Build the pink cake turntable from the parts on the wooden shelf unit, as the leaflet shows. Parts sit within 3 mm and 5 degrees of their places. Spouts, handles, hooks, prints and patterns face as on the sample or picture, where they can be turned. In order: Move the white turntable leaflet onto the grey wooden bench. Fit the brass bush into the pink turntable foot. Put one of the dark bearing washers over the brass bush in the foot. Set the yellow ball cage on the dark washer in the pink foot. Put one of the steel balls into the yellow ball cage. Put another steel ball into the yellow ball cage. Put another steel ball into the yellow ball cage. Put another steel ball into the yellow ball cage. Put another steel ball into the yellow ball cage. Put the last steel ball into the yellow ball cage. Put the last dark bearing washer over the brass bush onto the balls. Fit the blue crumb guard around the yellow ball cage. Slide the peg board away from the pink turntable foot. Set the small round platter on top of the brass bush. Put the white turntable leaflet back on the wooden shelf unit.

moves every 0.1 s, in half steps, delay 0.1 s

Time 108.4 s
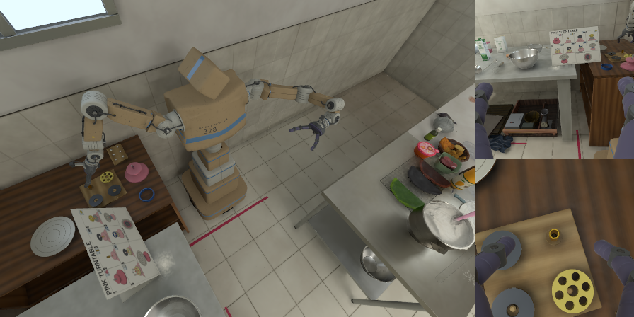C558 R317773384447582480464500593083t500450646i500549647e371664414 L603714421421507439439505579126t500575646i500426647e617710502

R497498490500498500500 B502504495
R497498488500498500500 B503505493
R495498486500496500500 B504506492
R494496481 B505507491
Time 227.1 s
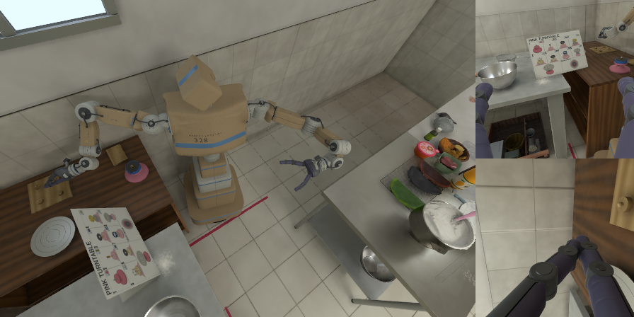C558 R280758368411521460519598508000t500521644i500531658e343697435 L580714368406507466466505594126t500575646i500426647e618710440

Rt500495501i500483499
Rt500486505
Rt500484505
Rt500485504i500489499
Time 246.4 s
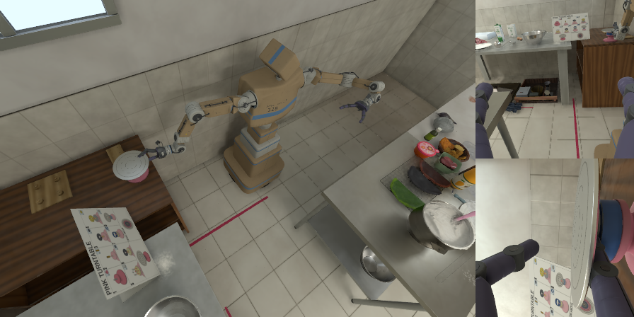C558 R381773417413490453491599494054t500473643i500543657e460720464 L701735491421507439439505579126t500575646i500426647e715733572

hold
hold
hold
hold
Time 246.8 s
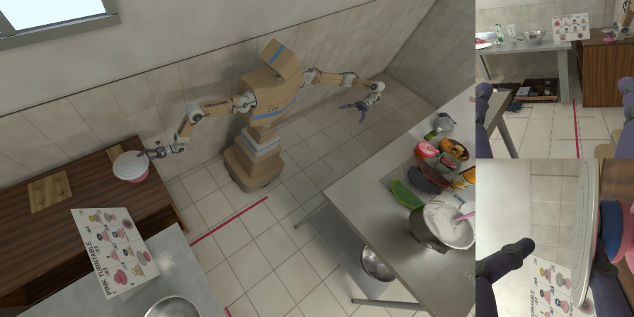C558 R381773417413490453491599494056t500471644i500543657e460720464 L701735491421507439439505579126t500575646i500426647e715733572

R517506511504500495500
R534504521506500489500
R551504529508500486500
R557498531508498486500t500499501i500513496
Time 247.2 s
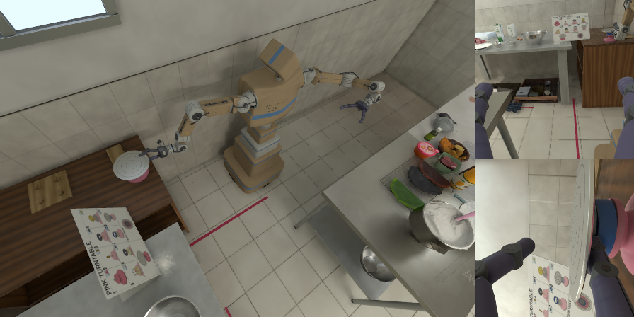C558 R386774420412495453496600497064t500471644i500551656e460714466 L700735490421507439439505579126t500575646i500426647e715733572

R555496530507498488500t500498501i500508497
R543496526507500491500t500498501
R526498515
R509498507501500498500t500499501
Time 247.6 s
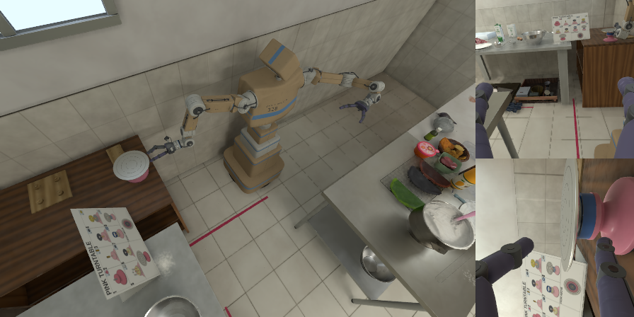C558 R396774425412504452503600503069t500470645i500555655e462707467 L700735491421507439439505579126t500575646i500426647e715733572

hold
R499498502
Rt500499500
Rt500493502i500508497
Rt500480504i500513495
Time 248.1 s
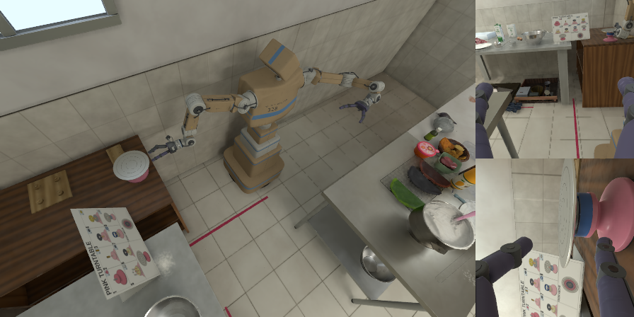C558 R397774425412504452504600503070t500468646i500555655e462707466 L700735491421507439439505579126t500575646i500426647e715733572

Rt500467502i500516493
Rt500466498i500517493
Rt500476496i500512494
Ri500507496
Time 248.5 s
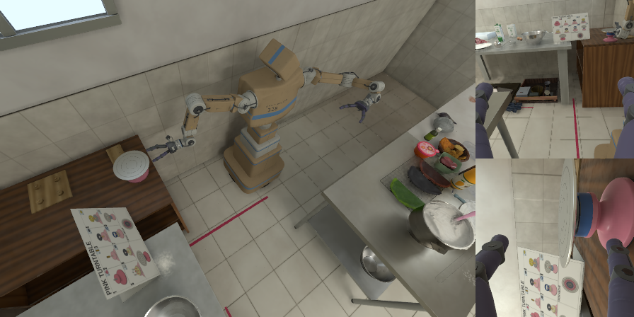C558 R397774425412504452504600503121t500432648i500569650e462707466 L700735491421507439439505579126t500575646i500426647e715733572

hold
Rt500500499
hold
R500492503 L500492503
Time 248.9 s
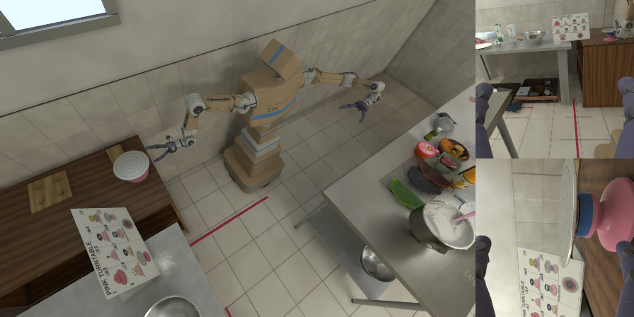C558 R397774425412504452504600503126t500426646i500574647e462707466 L700735491421507439439505579126t500575646i500426647e715733572

R500482503e501484498 L499482504e498484499
R499472502e500472497 L498472503e498470499
R498462503e500462497 L498462503e498458499
R500454503e500456500 L499454502e498452499
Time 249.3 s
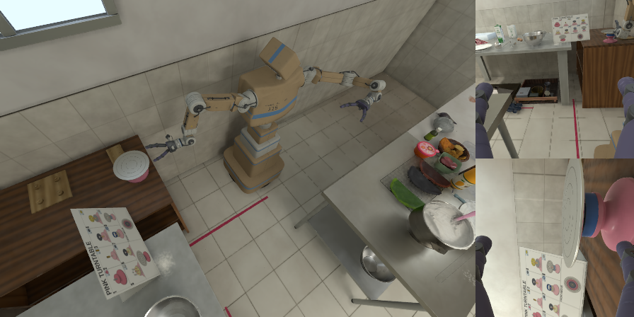C558 R396770425412504452504600503126t500426646i500574647e462702466 L700731491421507439439505579126t500575646i500426647e715728572

R500444503e503446502 L499444502e498448496
R500444503498500499500e502446504 L500446503e498448496
R500450503e500454503 L499452504e498452496
R500456503e499458502 L499456504e498456499
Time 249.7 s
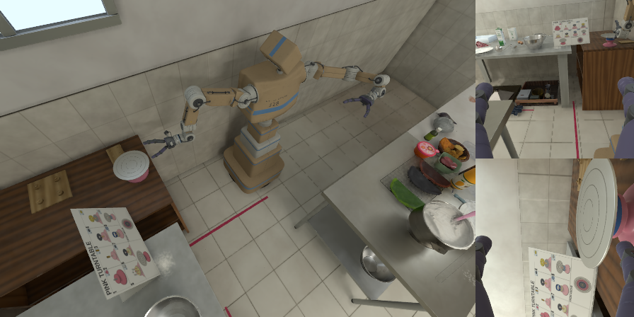C558 R397760426412505452504600502126t500426646i500574647e463691466 L700721491421507439439505579126t500575646i500426647e714717571

R499458502e499460502 L499458502e498456499
R499458502e499460502 L499458502e500456497
R500458503e498460499 L499458502e498456496
R500454503e500458500 L500456503e498454499
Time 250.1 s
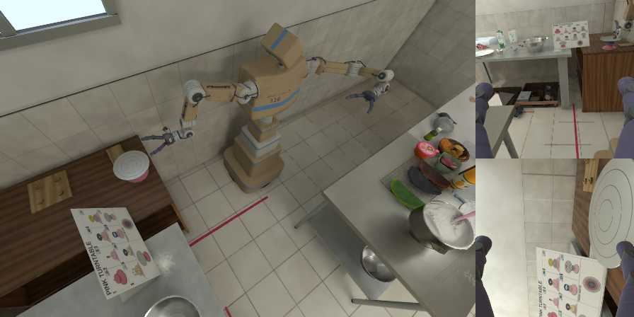C558 R396751425412505452504600502126t500426646i500574647e463682466 L700712490421507439439505579126t500575646i500426647e714708571

R500456503e500460500 L499458504e498456499
R500454503e499458502 L499456504e500456497
R500456503e499458502 L500456503e500454497
R499458502e500462500 L499460502e498456499
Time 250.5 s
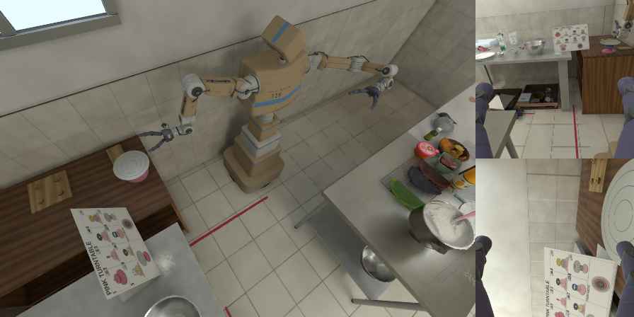C558 R397742425412505452504600502126t500426646i500574647e463673466 L700703491421507439439505579126t500575646i500426647e714698571

R499460502e498462499 L498460503e498458499
R500454503e500456500 L499454504e500456497
R499452504e500456500 L500452503e500454497
R500454503e500458500 L500456503e500456497
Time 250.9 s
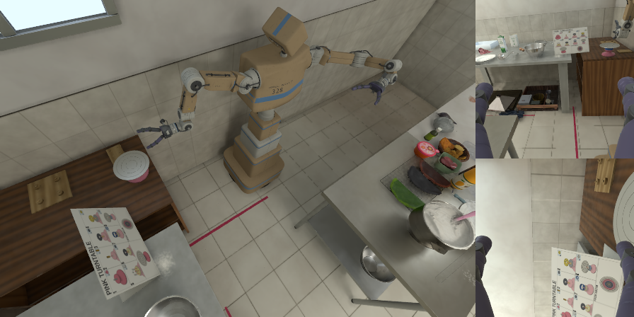C558 R397733425412505452504600502126t500426646i500574647e463664466 L700694491421507439439505579126t500575646i500426647e714689571

R500458503e500460500 L498460503e500458497
R500456503e498460499 L498458503e498458499
R499454504e500458497 L499456502e498454499
R500462503e498464496 L500462503e500456500
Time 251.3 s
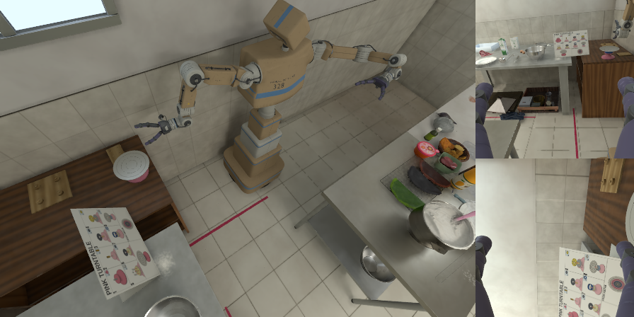C558 R397725425412505452504600502126t500426646i500574647e463656466 L700686490421507439439505579126t500575646i500426647e713680571

R500472503e498474496 L499470504e498466499
R499480502 L499482504
hold
R500496503
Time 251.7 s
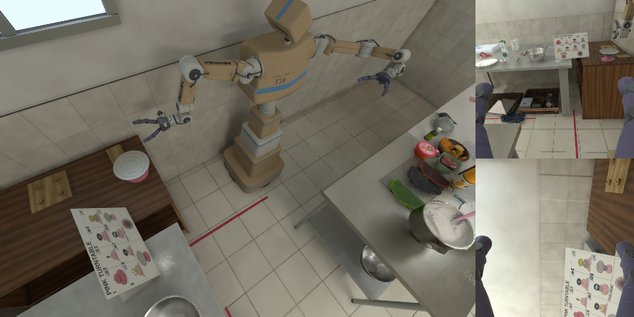C558 R396720425412505452504600502126t500426646i500574647e463652465 L700681491421507439439505579126t500575646i500426647e713676571

hold
hold
R490506503506498492500t500503501i500497500
R480518503512498484500t500513501i500488500
